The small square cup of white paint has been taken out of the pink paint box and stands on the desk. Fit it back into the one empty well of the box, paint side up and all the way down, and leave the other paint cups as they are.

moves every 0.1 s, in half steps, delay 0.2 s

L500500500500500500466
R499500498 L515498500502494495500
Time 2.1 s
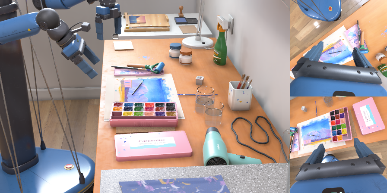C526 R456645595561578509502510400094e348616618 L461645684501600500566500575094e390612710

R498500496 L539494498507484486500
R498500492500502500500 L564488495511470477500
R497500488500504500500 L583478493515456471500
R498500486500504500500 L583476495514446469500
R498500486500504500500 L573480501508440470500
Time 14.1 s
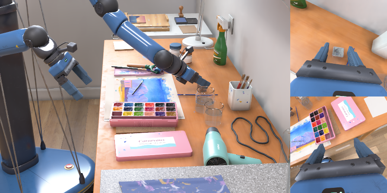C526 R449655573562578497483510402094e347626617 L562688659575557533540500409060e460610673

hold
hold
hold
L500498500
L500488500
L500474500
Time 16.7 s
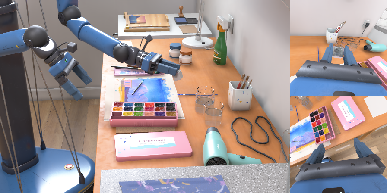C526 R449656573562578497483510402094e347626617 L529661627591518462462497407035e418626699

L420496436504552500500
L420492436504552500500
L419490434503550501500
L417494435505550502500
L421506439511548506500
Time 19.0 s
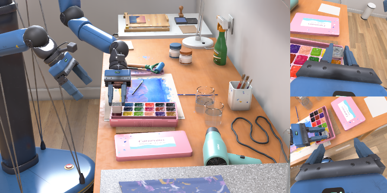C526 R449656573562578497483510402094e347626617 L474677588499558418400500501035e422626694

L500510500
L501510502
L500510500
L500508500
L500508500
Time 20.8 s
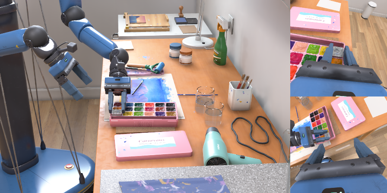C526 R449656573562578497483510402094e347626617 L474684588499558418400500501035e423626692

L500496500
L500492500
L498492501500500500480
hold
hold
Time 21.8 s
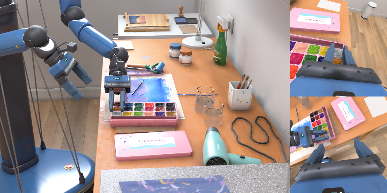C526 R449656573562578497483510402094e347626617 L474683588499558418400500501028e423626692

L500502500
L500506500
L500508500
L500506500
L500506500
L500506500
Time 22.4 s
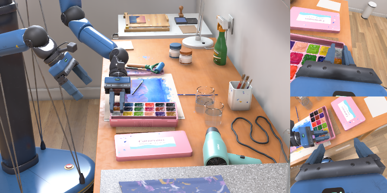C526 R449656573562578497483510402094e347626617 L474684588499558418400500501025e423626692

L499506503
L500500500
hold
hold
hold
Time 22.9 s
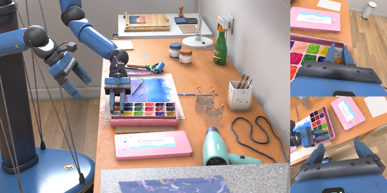C526 R449655573562578497483510402094e347626617 L474685587499557418400501501025e423626692

L499500503
hold
L501494502
L501486502
L499468512500500500540
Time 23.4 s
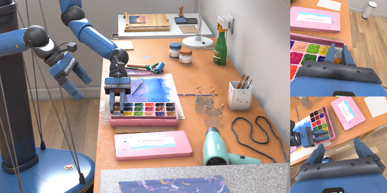C526 R449655573562578497483510402094e347626617 L474685588499558418400500501025e423626692

L500442533498500501540
L502434556500500500540
L501444574500500500540
L500458586500500500540
L500470590498500501540
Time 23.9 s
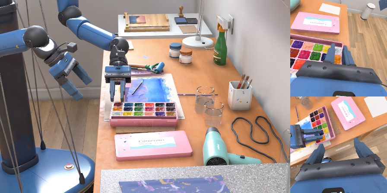C526 R449656573562578497483510402094e347626617 L474674595499558418400500501027e418626698

L501482579498500501538
L501490555
L500496529
L501500511
L501500502
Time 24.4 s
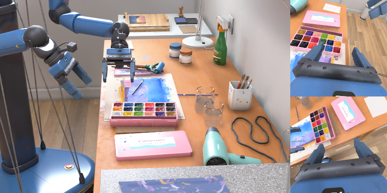C526 R449655573562578497483510402094e347626617 L474666616500557418400500501094e406626706

hold
hold
hold
hold
hold
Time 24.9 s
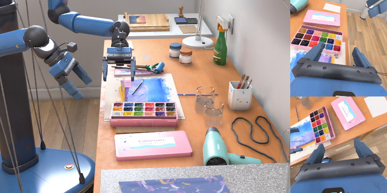C526 R449656573562578497483510402094e347626617 L474666618499557418400500501094e406626706

hold
hold
hold
hold
hold
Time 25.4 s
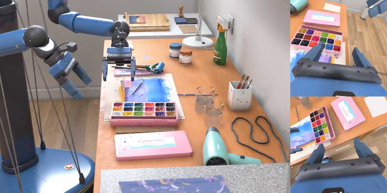C526 R449656573562578497483510402094e347626617 L474666618499557418400500501094e406626706

done
